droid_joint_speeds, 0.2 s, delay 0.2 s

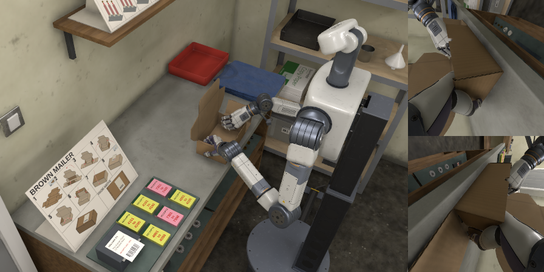R joints -4 19 -22 116 29 -49 -81, 492 -102 25, 77 -10 -63, 6 100 -8, 0, tips 14 41 123, 22 55 124, 4 55 125, -12 53 121, -27 55 109. L joints -7 15 -16 119 26 -55 -78, 484 122 29, 71 16 -69, -16 99 6, 6, tips 15 -38 123, 21 -58 124, 4 -59 124, -12 -59 122, -27 -59 109. Torso joints 791. Base. Camera -47 1266 1346, 31 -65 -69, -88 -48 5

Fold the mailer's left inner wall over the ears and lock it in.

[0.02, -0.01, 0.00, -0.02, 0.01, 0.00, 0.00, 0.99, 0.000, 0.000, 0.000, 0.000, 0.000, 0.000, 0.000, 0.000, 0.000, 0.000, 0.000, 0.000, 0.000, 0.000, 0.000, -0.05, 0.07, -0.07, -0.11, 0.00, 0.30, -0.18, 1.00, -0.007, 0.007, 0.004, 0.004, -0.005, 0.005, 0.000, 0.000, 0.000, 0.000, 0.000, 0.000, 0.000, 0.000, 0.000, 0.000, 0.000, 0.000, 0.00]
